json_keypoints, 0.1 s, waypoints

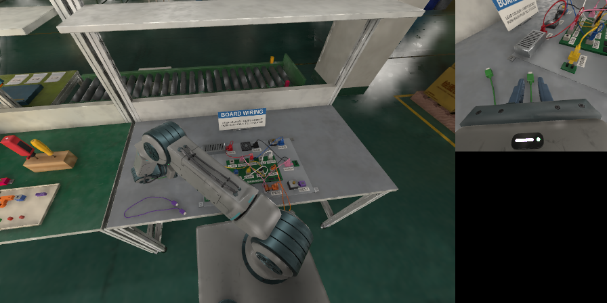R 530 279 41, 45 -72 -52, -84 -54 2, 27. Base. Camera -3 139 802, 60 -10 -79, -16 -99 0
{"arm": {"points": [475.7, 365.8, 103.4, 549.6, 291.6, 40.2, 509.7, 266.1, 41.1]}, "base": [0.0, 0.0, 0.000]}

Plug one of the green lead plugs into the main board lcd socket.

{"arm": {"points": [491.8, 343.9, 89.6, 565.3, 270.7, 24.8, 525.4, 245.2, 25.7]}, "base": [0.3, 0.0, 0.000]}
